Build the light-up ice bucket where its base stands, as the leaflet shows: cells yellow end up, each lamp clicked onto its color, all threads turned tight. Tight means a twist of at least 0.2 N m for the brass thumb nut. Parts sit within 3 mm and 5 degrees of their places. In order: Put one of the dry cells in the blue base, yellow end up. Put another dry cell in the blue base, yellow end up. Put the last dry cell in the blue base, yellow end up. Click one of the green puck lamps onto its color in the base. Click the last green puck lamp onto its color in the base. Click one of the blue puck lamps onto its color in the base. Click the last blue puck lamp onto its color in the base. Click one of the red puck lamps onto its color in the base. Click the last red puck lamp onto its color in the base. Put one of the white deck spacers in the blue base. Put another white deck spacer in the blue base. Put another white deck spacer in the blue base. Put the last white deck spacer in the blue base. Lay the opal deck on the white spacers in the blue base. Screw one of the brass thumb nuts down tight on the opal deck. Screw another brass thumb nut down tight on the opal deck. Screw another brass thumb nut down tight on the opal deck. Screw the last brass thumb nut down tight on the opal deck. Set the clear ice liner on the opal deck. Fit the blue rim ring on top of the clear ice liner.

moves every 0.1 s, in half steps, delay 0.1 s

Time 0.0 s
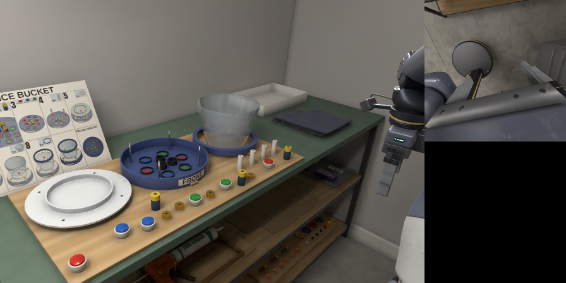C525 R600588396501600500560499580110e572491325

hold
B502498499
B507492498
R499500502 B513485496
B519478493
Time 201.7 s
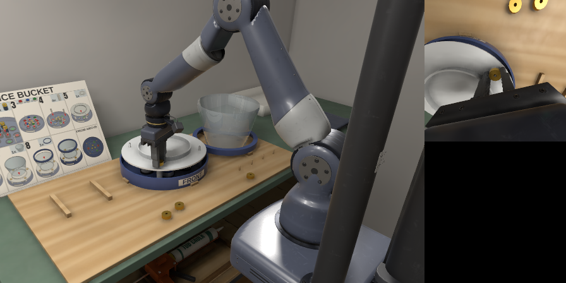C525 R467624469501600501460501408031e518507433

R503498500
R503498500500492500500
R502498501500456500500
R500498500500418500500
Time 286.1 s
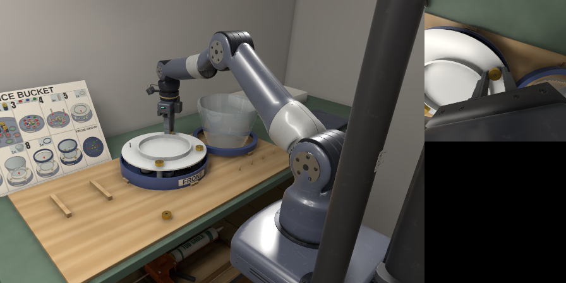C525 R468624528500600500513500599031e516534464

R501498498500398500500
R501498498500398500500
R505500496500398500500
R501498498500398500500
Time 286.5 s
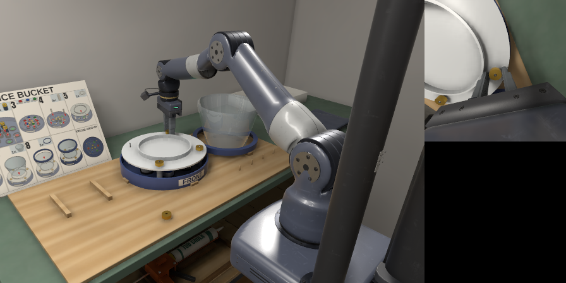C525 R468624528500600500439500579031e516535464

R501498498500398500500
R501498498499398502500
R503498500499398502500
R503498500500398500500
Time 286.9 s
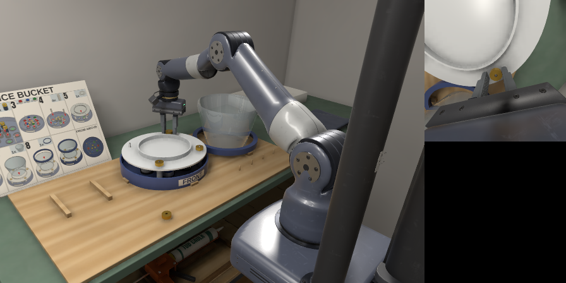C525 R468624528500600500400500505031e516535464

R501498498502402501469
R501498498502436501500
R503498500500470500500
hold
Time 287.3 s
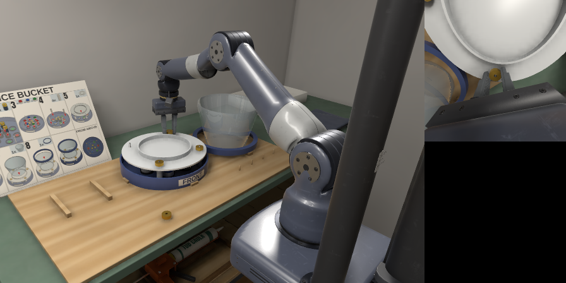C525 R468624527500600500410500456025e516535464

R503498500500498500500
hold
hold
R503498500500544500500
R503498500500588500500
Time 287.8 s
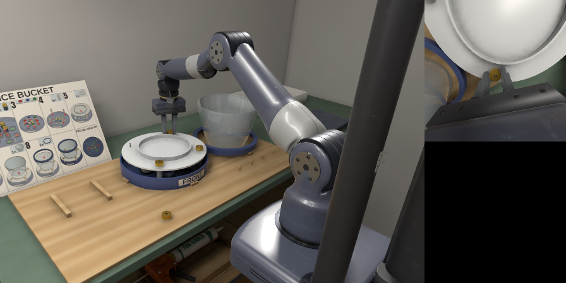C525 R468624527500600500411500455025e516535464

R504498501500604500500
R504498501500606500500
R504498501500604500500
R506498499500602500500
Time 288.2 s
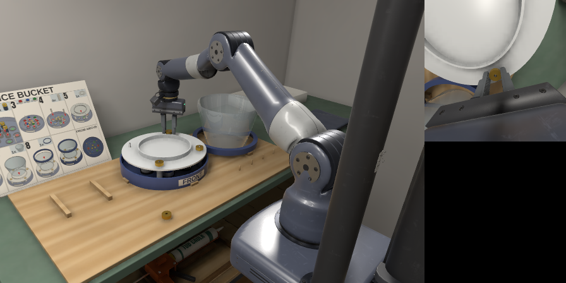C525 R467624527500600500403500525025e516535464

R506498499500604500500
R506498499500606497500
R506498499500602497500
R506498499500602500500
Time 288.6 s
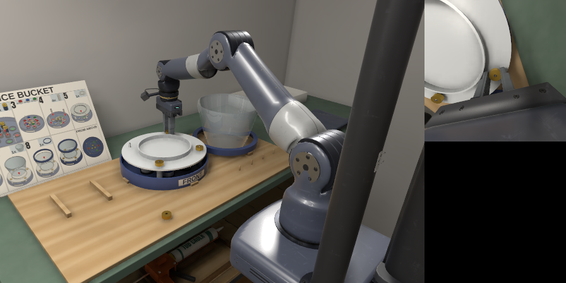C525 R467624528500600500450500586025e516534464

R504498498500604500500
R504498498500604500500
R504498498500602500500
R504498498498604499500
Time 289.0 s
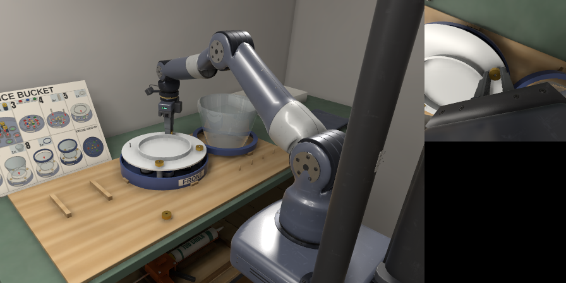C525 R467624528500600501535499594024e516534464

R504498498498604499500
R504498498498604499500
R504498498498604499500
R504498498500606500500
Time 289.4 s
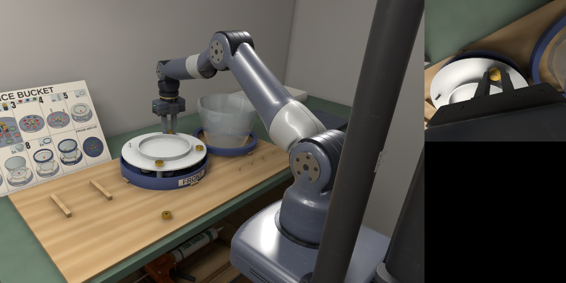C525 R467624528500600501591500542024e516534464

R506498499500606500500
R506498499498604499500
R506498499498604499500
R506498499501604498500
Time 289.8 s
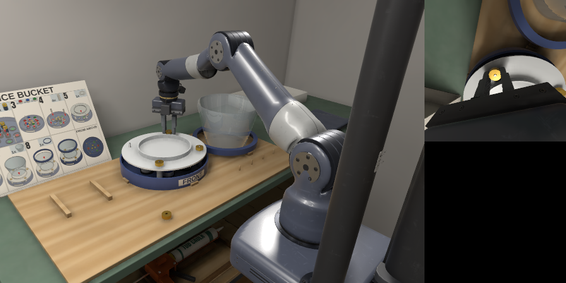C525 R467624528500600500596500474024e516535464

R506498499501604498500
R506498499498604499500
R506498499498604499500
R506498499500604497500
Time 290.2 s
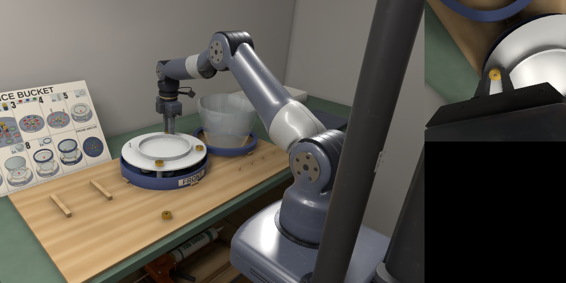C525 R467624528500600500541500409024e516535464

R506496499500604497500
R506496499498604499500
R506496499498604499500
R506496499498598499500
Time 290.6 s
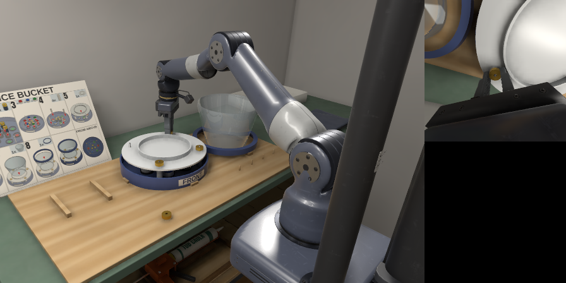C525 R467624528500600500474500404024e516535464

R505496496498560499500
R505496496498522499510
R505496496498504499507
hold
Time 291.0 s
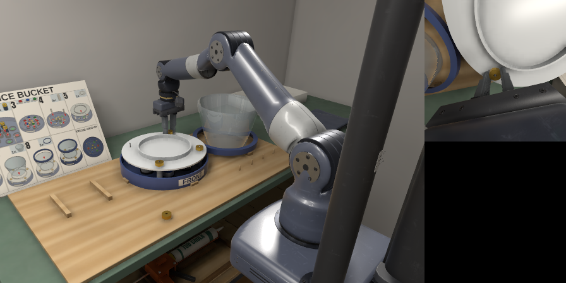C525 R468624528500600500433500426027e516534464

hold
R500500500500492500500
R500500500500456500500
R501498498500418500500
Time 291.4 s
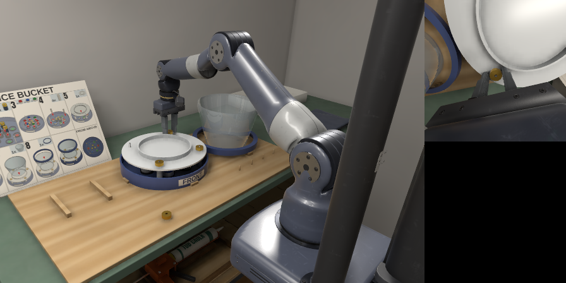C525 R468624528501600500434500425031e516535464

R503498500500400500500
R505498496500396500500
R505498496499396502500
R501498498499398502500
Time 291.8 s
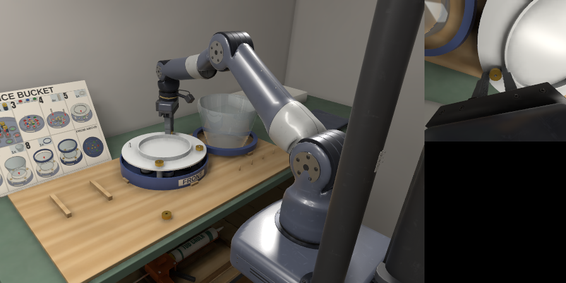C525 R468624528501600500497500400031e516535464

R504500498500398500500
R505500496500396500500
R501498498500398500500
R500500500500398500500
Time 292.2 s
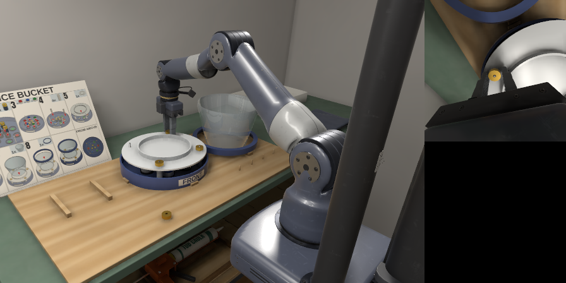C525 R468624528501600500569500427031e516534464

R500498500500398500500
R501498498500398500500
R501498498500396500500
R503498500499398502500
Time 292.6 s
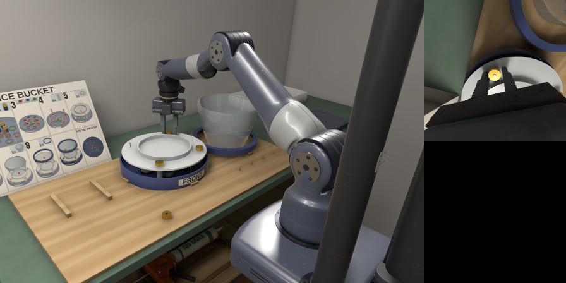C525 R468624528501600501600499497031e516535464

R503498500499400502500
R501498498500396500500
R501498498500396500500
R501498498500398500500
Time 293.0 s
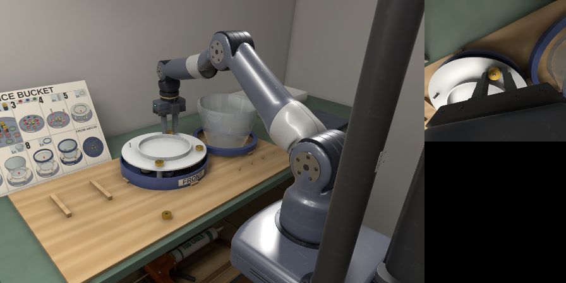C525 R468624528501600500573499568031e516534464

R503500500500398500500
R505500496500398500500
R504498498500398500500
R501498498500398500500
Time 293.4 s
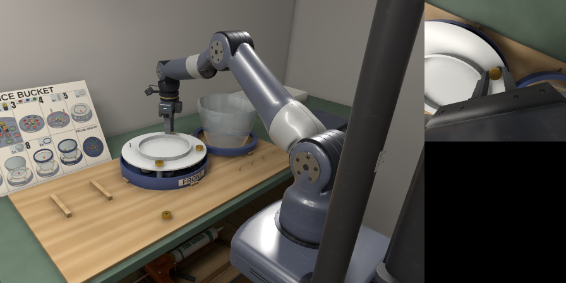C525 R468624528500600501504499600031e516534464

R501500498500398500500
R505500496498396499500
R501498498500398500500
R501498498499398502500
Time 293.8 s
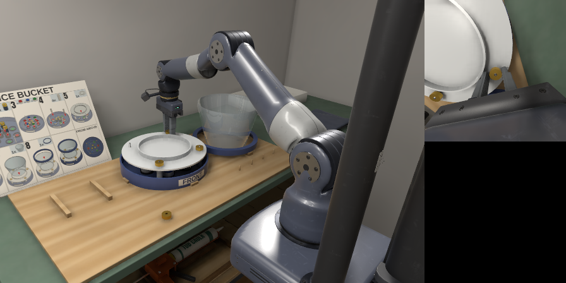C525 R468624528501600500432500573031e516534464

R501498498499398502500
R503498500500396500500
R501498498500398500500
R501498498500404500469
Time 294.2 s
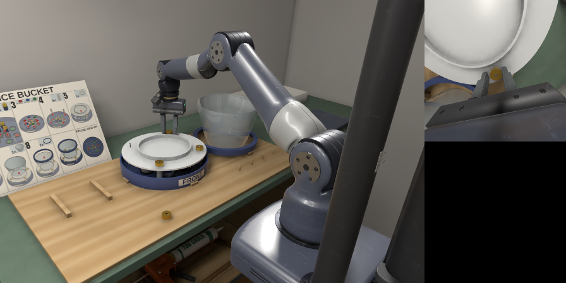C525 R468624528501600500400501504031e516535464

R503498500500436500500
R503498500502470501500
R503498500500490500500
hold
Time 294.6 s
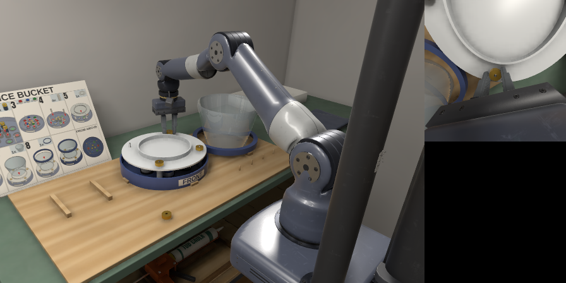C525 R468624527501600500410501456026e516535464

hold
hold
hold
R503498500500544500500
R503498500500586500500
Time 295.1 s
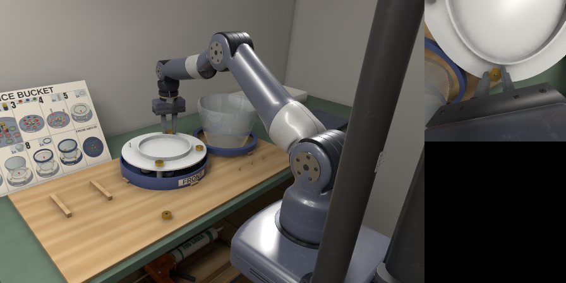C525 R467624527501600500406501466026e516535464

R504498501500602500500
R504498501500604500500
R504498501500602500500
R504498501501600498500
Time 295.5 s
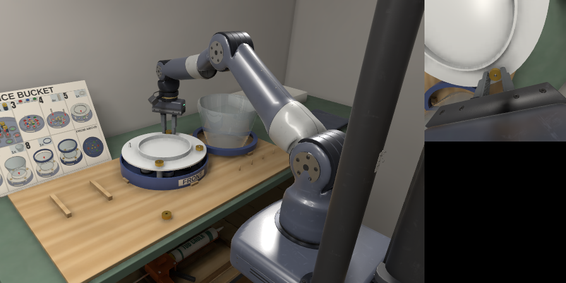C525 R467624527500600500409500542026e516535464

R506498499501602498500
R506498499501602498500
R506498499501602498500
R506498499501604498500
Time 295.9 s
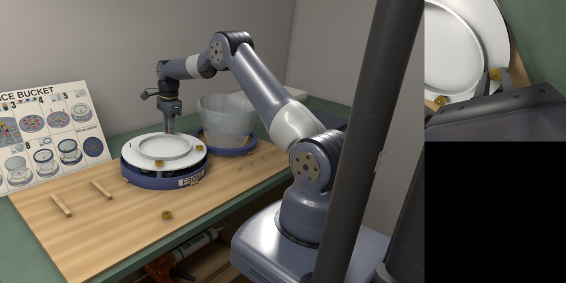C525 R467624528500600500455500589026e516534464

R506498499498602499500
R506498499498602499500
R507498498500604497500
R507498498500602497500
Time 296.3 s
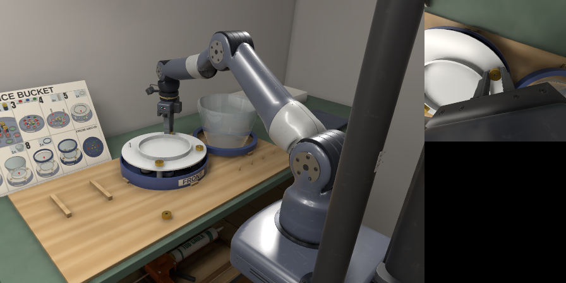C525 R467624528500600501540499592026e516534464

R507498498498602499500
R507498498498600499500
R507498498498580499500
R505498496498560499500
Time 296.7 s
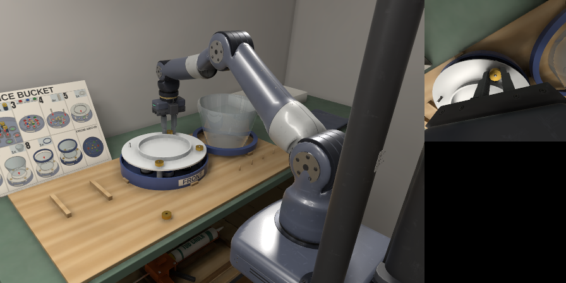C525 R467624528500600501587499549026e516534464

R505498496498552499500
R505498496498548499500
R505498496498548499500
R505498496498550499500
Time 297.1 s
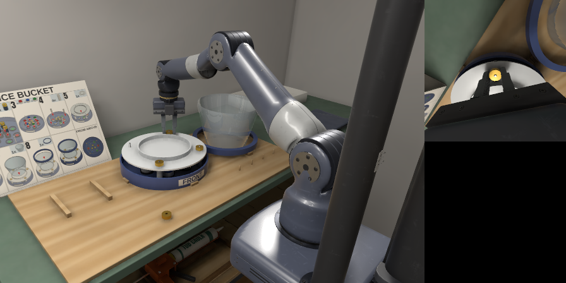C525 R467624528500600501599500512026e516534464

R505498496498550499500
R505498496498550499500
R505498496498550499500
R505498496498550499500
